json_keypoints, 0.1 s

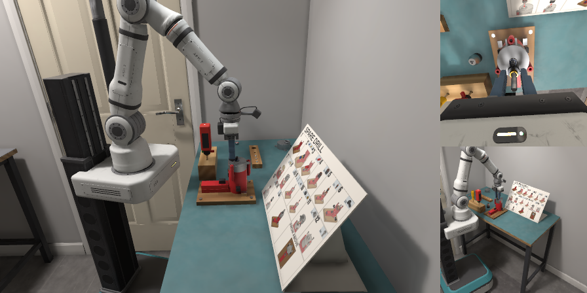R 447 36 168, 0 0 -100, 25 -97 0, 26. Camera 667 -790 564, -28 88 -39, 96 28 -5
{"arm": {"points": [446.9, 36.6, 288.0, 441.0, 58.1, 167.9, 452.5, 14.0, 168.1]}}

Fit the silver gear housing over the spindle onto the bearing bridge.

{"arm": {"points": [446.8, 36.5, 292.4, 441.0, 58.1, 172.3, 452.5, 14.0, 172.5]}}
